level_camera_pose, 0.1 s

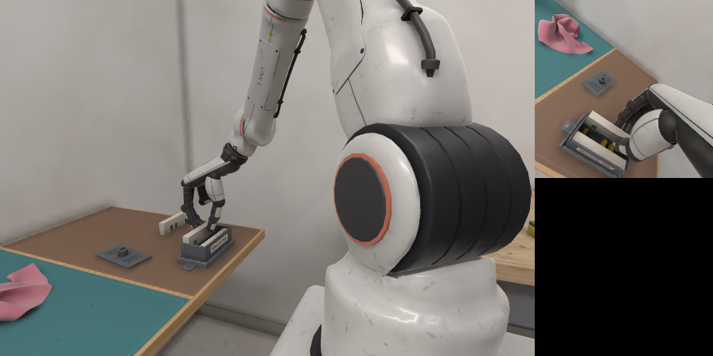R -164 302 750, -1 100 -1, -94 -1 35, 14, tips 21 48 177, 34 83 178, 9 83 178, -14 61 79, -31 60 72. Base. Camera 1190, 0 23 97, 100 0 0
R459575437499600499406499535014t500500500i500500500m500500500r500500500l500500500 B500500500

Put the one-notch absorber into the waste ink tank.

R459576437499600499406499535016t500499500i500501500m500501500l501500500
